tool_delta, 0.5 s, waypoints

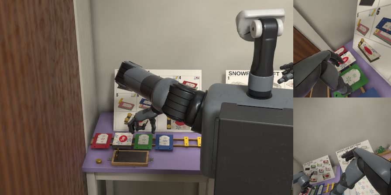R 497 574 1427, -80 50 33, 39 1 92, 96, tips 17 -13 122, 29 106 123, 6 107 125, -18 107 121. L -26 922 1644, -4 99 11, 100 5 -6, 74, tips 17 -1 124, 28 -92 125, 6 -92 125, -13 -40 67. Base. Camera 1787, 0 42 91, 100 1 0

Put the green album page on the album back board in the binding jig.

R500500500 L497501521497489500499t500500500i500501500m500500500r500500500 B500500500
